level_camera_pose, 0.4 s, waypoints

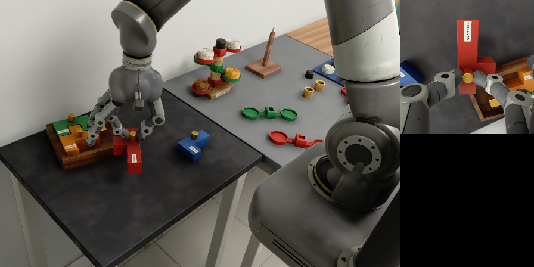R -78 582 724, -1 100 -1, -99 -1 -13, 11, tips 0 -17 175, 30 95 176, 0 17 177, -30 97 176. Camera 706, 8 61 78, 99 -13 0
R480645431499600499401499487011t500500500i500500500m500500500r500500500

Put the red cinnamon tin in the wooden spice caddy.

R472646438498600501410497543000t500521490i500500499m500467483r500497501
